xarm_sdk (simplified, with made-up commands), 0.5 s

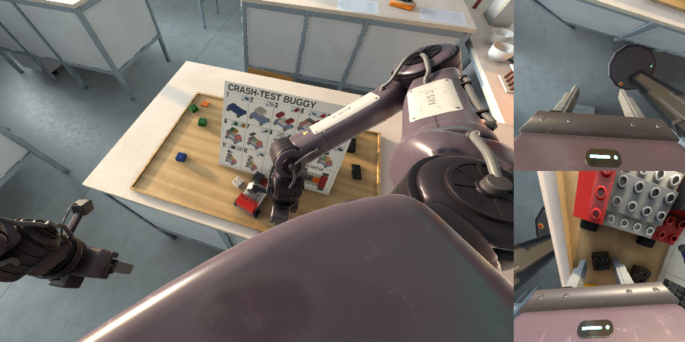R 269 -209 35, -1 0 -100, 74 -67 0, 48. L 330 224 169, 0 0 -100, -63 -78 0, 74. Base. Head -30 59. Camera 114 -34 680, 44 -26 -86, -51 -86 0
right.set_servo_cartesian([269.2, -208.9, 34.8, -179.7, 0.2, 47.8])
right.set_gripper_position(368)
left.set_servo_cartesian([329.7, 224.3, 168.5, 179.9, -0.1, -39.1])
left.set_gripper_position(571)
base.move(0.0, 0.0, 0.0)
head.move(-30.4, 58.9)

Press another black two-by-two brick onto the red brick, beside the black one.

right.set_servo_cartesian([269.4, -208.6, 32.8, -179.8, 0.1, 47.8])
right.set_gripper_position(144)
left.set_servo_cartesian([329.6, 224.5, 168.3, 179.9, -0.1, -39.1])
base.move(-0.1, -0.1, 0.0)
